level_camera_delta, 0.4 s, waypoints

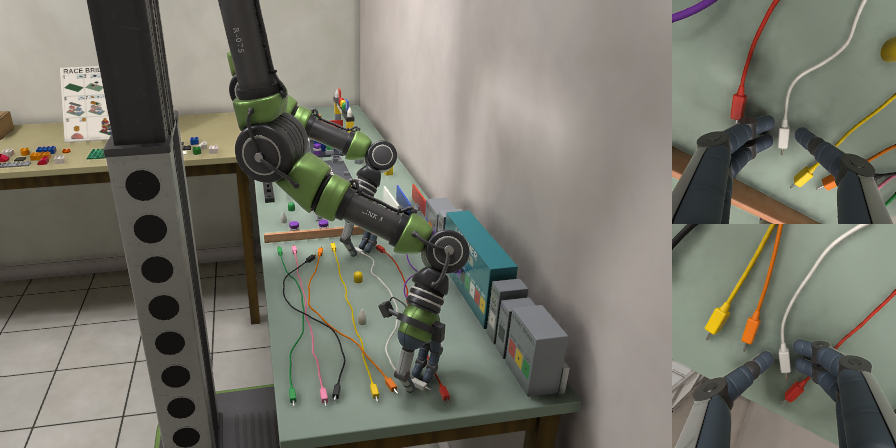R 131 711 823, 0 100 0, 63 0 78, 22, tips 0 -20 145, 12 19 146, -12 19 147. L 48 711 1310, 0 100 0, -75 0 -67, 22, tips 0 21 146, 12 -19 147, -12 -19 147. Base. Camera 1508, -1 44 90, 100 2 0

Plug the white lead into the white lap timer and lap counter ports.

R502502499500500500486t500508500i500494500m500492500 L500502500500500500485t500492500i500508500m500508500 B500500500
